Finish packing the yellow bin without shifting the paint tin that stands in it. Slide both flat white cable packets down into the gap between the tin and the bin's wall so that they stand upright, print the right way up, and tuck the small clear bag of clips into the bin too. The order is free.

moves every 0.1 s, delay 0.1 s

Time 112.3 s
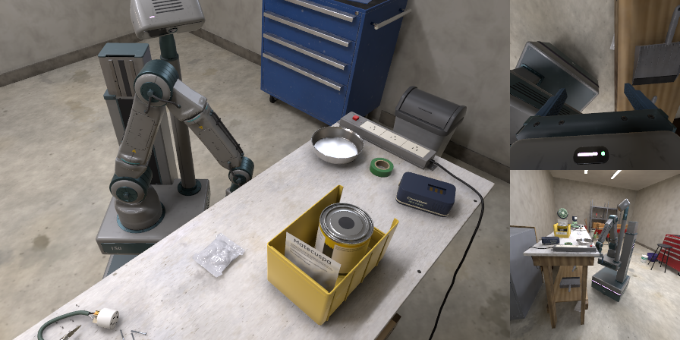C542 R490751461500600500570500428110e437622468

R500511500e496515500
R500509500e499510500
hold
hold
hold
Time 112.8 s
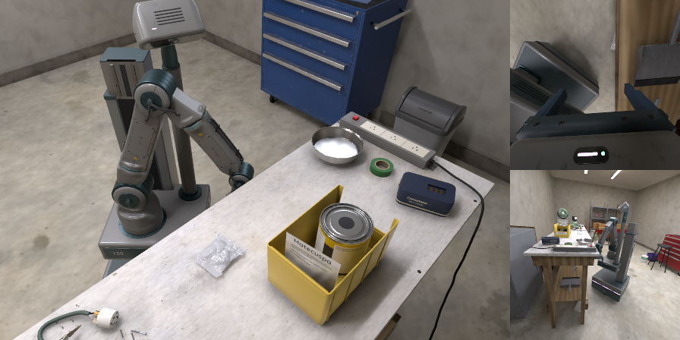C542 R491755461500600500570500428110e435629468

hold
hold
R499504500e500504500
R500510500e500510500
R500517500e500518500
R500523500e501522500
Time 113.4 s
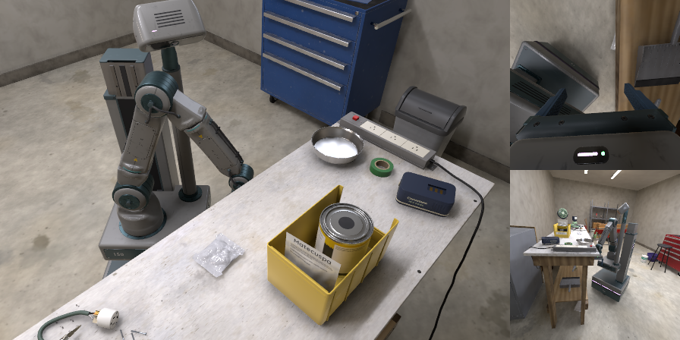C542 R491758461500600500570500428110e436630468

R499528500e504525500
R500528500e505525500
R500525500e502523500
R500522500e500522500
R500521500e500522500
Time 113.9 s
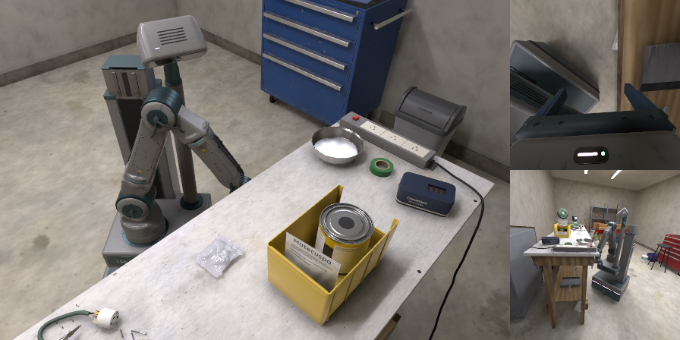C542 R490771461500600500570500428110e437642468

R500522500e500522500
R500522500e500522500
R500522500e500522500
R500520500e499522500
R500522500e500522500
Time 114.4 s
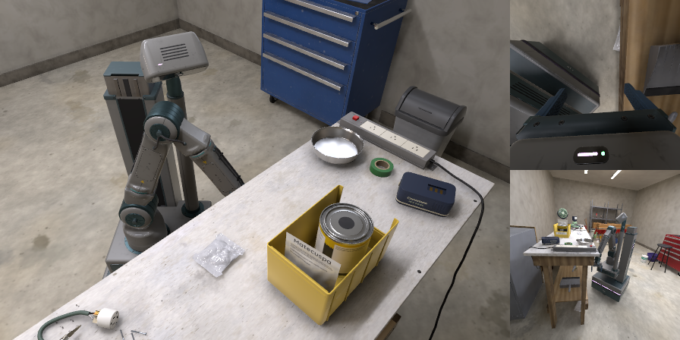C542 R490782461500600500570500428110e437653468

R500522500e500522500
R500522500e500522500
R500518500e497521500
R500513500e494518500
hold
